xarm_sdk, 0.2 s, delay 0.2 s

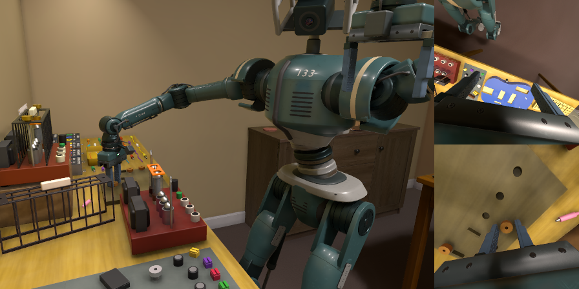R 489 -460 19, 0 0 -100, 75 66 0, 35. L 252 332 408, 0 0 -100, 0 100 0, 110. Base. Camera 767 612 437, -54 -80 -25, -83 56 2
right.set_servo_cartesian([488.7, -460.1, 18.6, -179.8, 0.0, 131.3])
right.set_gripper_position(272)
left.set_servo_cartesian([252.2, 331.9, 408.4, -180.0, 0.1, -179.9])
left.set_gripper_position(850)
base.move(0.0, 0.0, 0.0)

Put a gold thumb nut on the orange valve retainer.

right.set_servo_cartesian([488.6, -460.3, 16.5, -179.8, 0.0, 131.2])
right.set_gripper_position(1)
